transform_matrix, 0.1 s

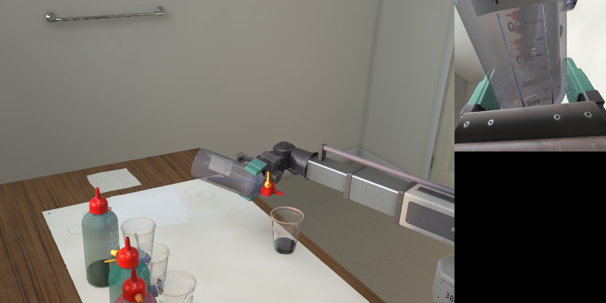R 420 -534 191, 90 43 -11, 1 -25 -97, 82. Base. Camera 1128 617 876, -44 -80 -40, -88 47 3
matrix: 0.441 0.005 0.898 0.420 -0.868 -0.251 0.428 -0.534 0.228 -0.968 -0.106 0.191; gripper: 0.082
base: 0.000 0.000 0.000

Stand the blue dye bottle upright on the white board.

matrix: 0.437 -0.075 0.897 0.422 -0.898 -0.104 0.428 -0.539 0.061 -0.992 -0.113 0.188; gripper: 0.078
